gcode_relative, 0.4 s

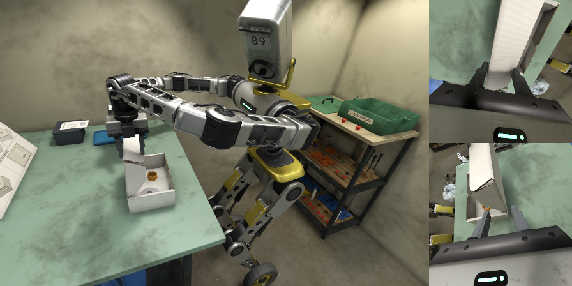R 552 -146 164, 2 75 -66, 100 -2 0, 45. L 539 49 203, 0 0 -100, -100 1 0, 51. Base. Camera 530 660 599, -35 -78 -52, -93 37 7

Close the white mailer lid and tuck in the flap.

T1 G91 G1 X4.6 Y-27.5 Z-2.4 A-7.9 B-11.9 C-5.2 S42.0
T2 G91 G1 X-31.2 Y-1.0 Z-18.2 A0.0 B-0.1 C-0.2 S44.3
